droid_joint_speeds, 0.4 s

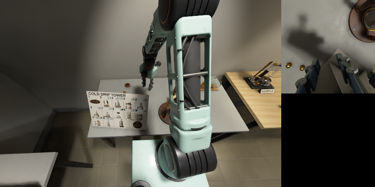R joints -9 35 0 109 0 37 51, 491 67 959, -1 0 -100, -67 -74 1, 42. Torso joints 450. Base. Camera -8 132 1575, 58 -2 -82, -4 -100 0

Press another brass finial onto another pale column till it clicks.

[-0.26, 0.53, 0.03, -0.54, -0.03, 0.02, 0.12, 0.70, 0.000, 0.000, 0.000, 0.000]
